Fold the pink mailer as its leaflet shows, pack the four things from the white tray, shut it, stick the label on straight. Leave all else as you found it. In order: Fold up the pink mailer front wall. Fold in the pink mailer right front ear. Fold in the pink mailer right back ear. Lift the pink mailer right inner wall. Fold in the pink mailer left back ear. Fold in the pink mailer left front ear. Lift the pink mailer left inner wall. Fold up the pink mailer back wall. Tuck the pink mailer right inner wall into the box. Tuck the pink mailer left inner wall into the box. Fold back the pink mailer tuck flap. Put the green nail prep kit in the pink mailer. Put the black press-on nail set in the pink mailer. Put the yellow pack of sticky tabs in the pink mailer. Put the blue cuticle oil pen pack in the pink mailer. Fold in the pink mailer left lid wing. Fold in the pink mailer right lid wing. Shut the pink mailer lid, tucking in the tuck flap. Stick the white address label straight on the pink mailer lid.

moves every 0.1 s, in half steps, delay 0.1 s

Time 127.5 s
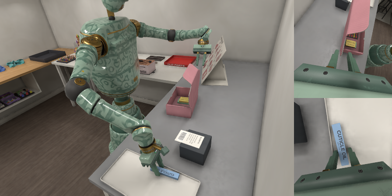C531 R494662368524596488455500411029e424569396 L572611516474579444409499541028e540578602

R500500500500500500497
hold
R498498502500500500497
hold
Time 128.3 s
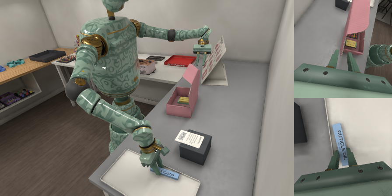C531 R495662368524596488455500411024e424569396 L572611516474579444409499541028e540578602

R493470503500500500497
R490448506
R488436508
R493456505500500500497
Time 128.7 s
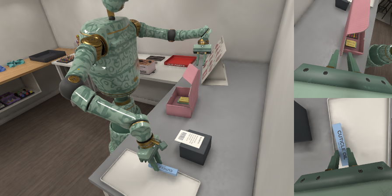C531 R493654368525596488455500411024e420566395 L572611516474579444409499541028e540578602

hold
R500498500
hold
R501496506
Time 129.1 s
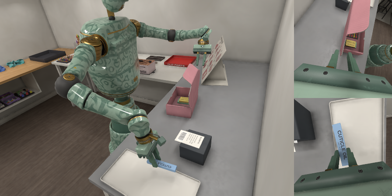C531 R492650369525596488455500411024e417564395 L572611516474579444409499541028e540578602

R508480530
R519458560
R529442591500498500500
R536436613
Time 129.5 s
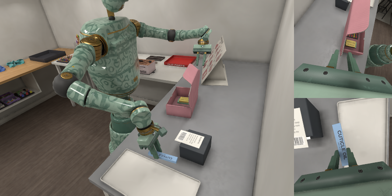C531 R496642381525596488456500410024e416561394 L572611516474579444409499541028e540578602

R541456628
R543480639500498500500e553504500
R546494642e571508502
R546498642
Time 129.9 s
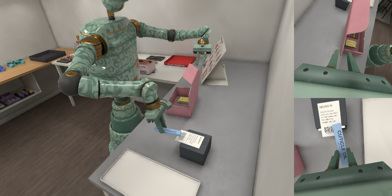C531 R505636410525596488457499410024e426562394 L572611516474579444409499541028e540578602

R544500643502498500500
R544500643
R544500641500498498500
R544498641500498498500
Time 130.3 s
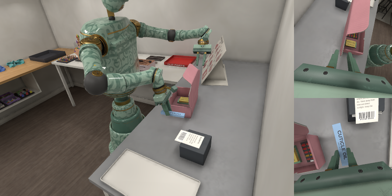C531 R515636441525596488458500409024e449567400 L572611516474579444409499541028e540578602

R545498639e617510563
R546500633500498500500
R552502614
R555510592
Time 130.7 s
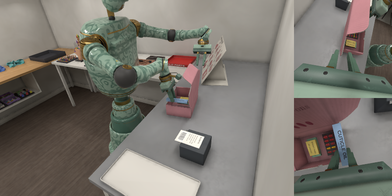C531 R523637467525596488459499409024e468569412 L572611516474579444409499541028e540577602

R540536558
R520564529
R506578508
R500578500
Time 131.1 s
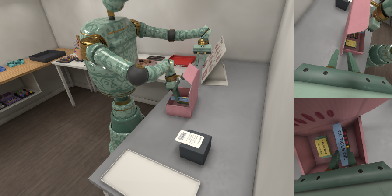C531 R531649479524596488459499409024e479578426 L572611516474579444409499541028e540577602

R497560497
R497538497
R498516498
R498504498
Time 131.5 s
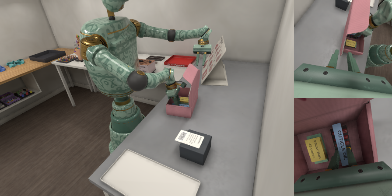C531 R531658479525596489459500409024e478583428 L572611516474579444409499541028e540577602

hold
hold
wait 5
R498500498500500500511
hold
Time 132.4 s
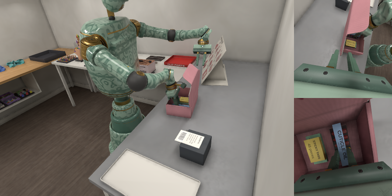C531 R531658478525596489459500409024e478583428 L572611516474579444409499541028e540577602

hold
R500498502
R500486502
R498462502
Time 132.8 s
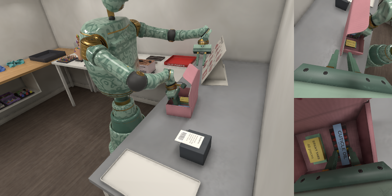C531 R531658478525596489459500409035e478583428 L572611516474579444409499541028e540578602

R497436493
R497414485
R488412462500496498500
R468426433503486497500
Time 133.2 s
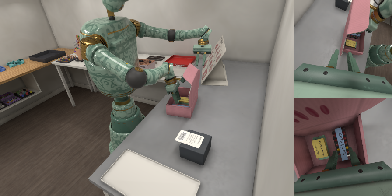C531 R531645477525596489459500409035e478576424 L572611516474579444409499541028e540577602

R461442417505466495500
R477450421507440489500
R492452428510424484497
R497454432510422482500
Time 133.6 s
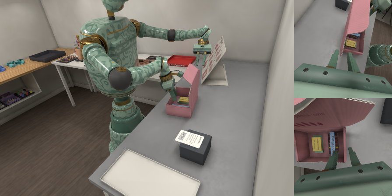C531 R525631461532595500485505401035e461568406 L572611516474579444409499541028e540578602

R500454436510422482500
R503454439508422481500
R514454446508422481496
R539456462509418477500
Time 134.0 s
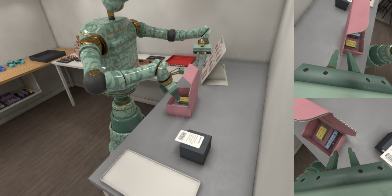C531 R525621447538588528543510410032e441565397 L572611516474579444409499541028e540578602

R560458479508418475500
R562464489505432479500
R548472494504448482500
R523484497502472490500
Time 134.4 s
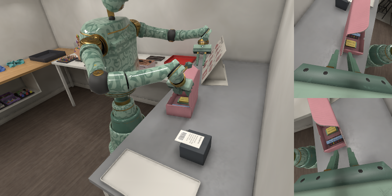C531 R536612440529581552586503448028e448566400 L572611516474579444409499541028e540577602

R506494499501492496500
hold
R498500502
R498502502
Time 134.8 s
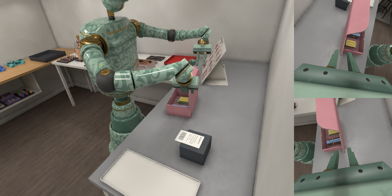C531 R539609440525579556592499460028e453567402 L572611516474579444409499541028e540577602

R500502500e502490502 L500502500e497498497
Re501484504 Le495492497
R498500500e500484508 L498500502e491486496
Re500484510 Le489482493
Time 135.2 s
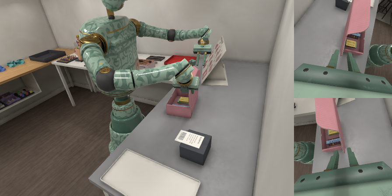C531 R539610440526579556591499459028e453565402 L572611516474579444409499541028e539577601

R498498502e500482510 Le489480493
Re500484508 L498500500e491484494
Le495488497
hold
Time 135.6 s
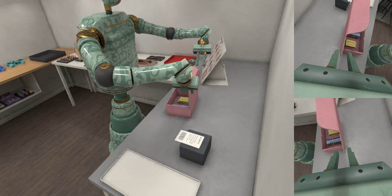C531 R539610440526579556591499459028e453561405 L572611516474579444409499541028e537572600

hold
hold
hold
hold
R506520518 L493524486500500498500
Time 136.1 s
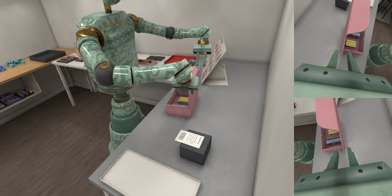C531 R539610440526579556591499459028e453561405 L572611516474579444409499541028e537572600

R514544536498502500493 L486550472501500496493
R516550538 L484554470
R512538529500500500478 L487540475498500498479
R505520515 L491520484
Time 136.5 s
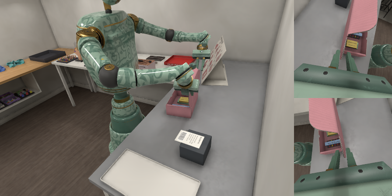C531 R542617446526579556591499459021e456565407 L570620512475579444409500541021e535576597

R498510510500504500500 L492510492500496500500
R497510512500526502500 L489512493502474502500
R491512514500552502500 L482512496502448502500
R485512521500564500500 L476514497500436500500
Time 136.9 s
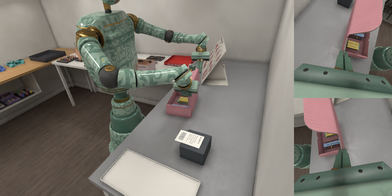C531 R542619447531579553587499451002e454565407 L569621511481579442405501533002e534578599

R483512523498568498500 L472514496500432498500
R486512526500568498500 L475514494500432500500
R490512526502564498500e487530505 L477516493498434502500
R490512526502564498500e495562521 L477516491498434502500e477540491
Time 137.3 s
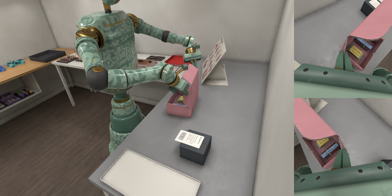C531 R538619451558577526546496411002e444566402 L563621511518577439403504476002e528582612

R491512529503572497500e512574536 L474518488498426500500
R495510532504580493500 L474518486496420499500
R499510531504580491500 L479518485492420498500
R500508529503574488500 L481518485490424498500
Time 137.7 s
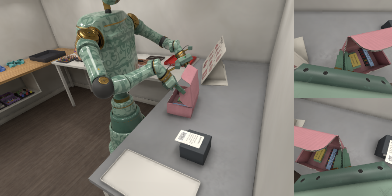C531 R536620456567574495497497400003e446578409 L558621509548574453427504432003e523592606

R494512525500554482500 L479522493488442489500
R485516521494534472500e498552547 L477526503484462478500
R471528518485516458500e471544528 L470538514480480461500
R461538518476506443500e456542521 L465548521475492445500
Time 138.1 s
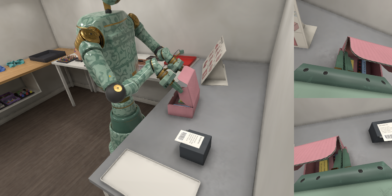C531 R533623461572559464453502411002e449595424 L552624507575559470465498406002e509606596

R457544517471502436500e457542525 L464554523475498437500
R462542516471500438500e467542536 L467552521477500439500
R475526511483498459500 L477534513484500462500
R489508504493500484500 L490514506495500487500
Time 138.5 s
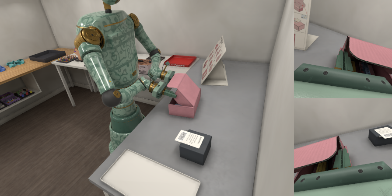C531 R526632465587520456454504411002e443602428 L545633511591519464464495407003e502609601

hold
hold
R500498500 L500502502502498500520
hold
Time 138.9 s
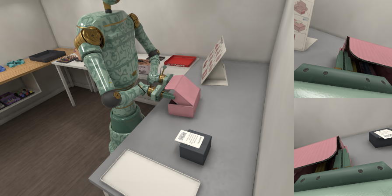C531 R525633465589513455455505411002e442603430 L544635511592512462463495407002e501610601

hold
hold
L498500502
L482496508
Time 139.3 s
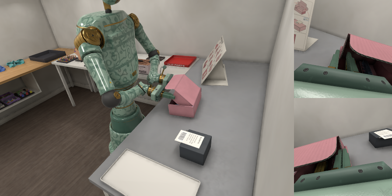C531 R525633465588513455454505411002e442603430 L544635511592513463463495407022e501610601

L462492516502500500494
L462484530516504504500e498492534
L476472544536510506496
L496456546556518508500
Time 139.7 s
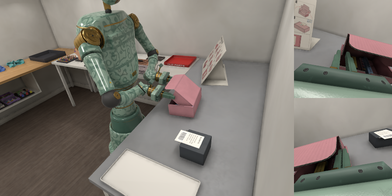C531 R525633465589513455454505411002e442603430 L537633516591518462461503408013e499610606

L510440539572522510507e552448544
L511428517579528512500e557456509
L504424493581532514515e554476471
L495430466577538511500e549494429
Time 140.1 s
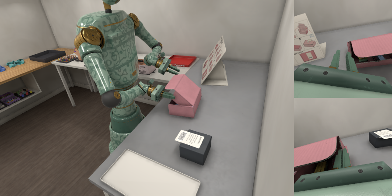C531 R525633465588513455454505411002e442603430 L538619523581545463444544430032e509600614

L490440442576544509521e541504392
L488460424572548508500e533504372
L485478413568552507507e526494368
L484496408562554506500e523480380
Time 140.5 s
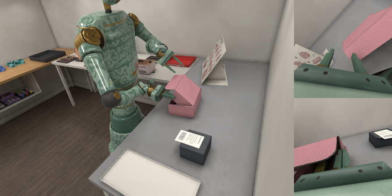C531 R525633465588513455454505411002e442603430 L537609509567568470426566485062e518600593

L485510411554554506500e523468397
L495524431536536506500
L508532457516516504500
L508530481
